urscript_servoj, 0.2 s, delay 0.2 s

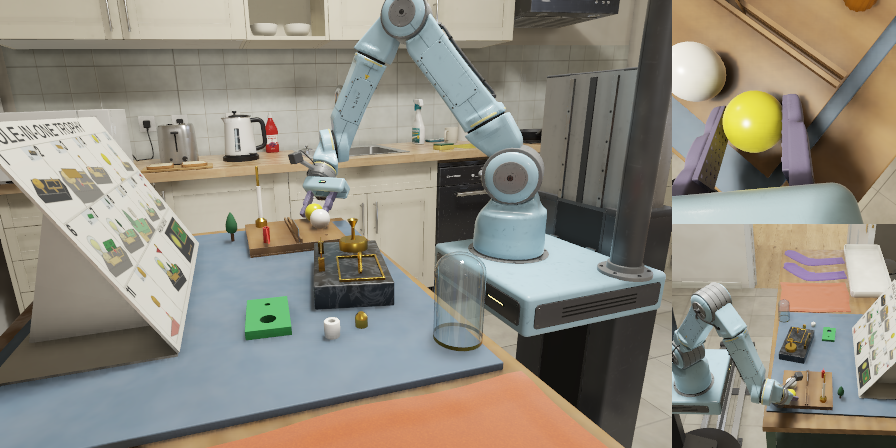R joints 44 30 6 124 56 53 23, 481 -161 48, 51 50 -70, 70 -71 0, 41. Torso joints 493. Base. Camera 669 757 279, -26 -93 -27, -96 28 -4
servoj([0.7595, 0.5260, 0.1067, 2.1624, 0.9765, 0.9272, 0.3987])
rq_move(109)
set_torso([0.493])
set_base([0.000, 0.000, 0.0000])

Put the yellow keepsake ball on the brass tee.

servoj([0.7396, 0.4602, 0.0975, 2.1571, 0.9157, 0.9646, 0.4755])
rq_move(130)
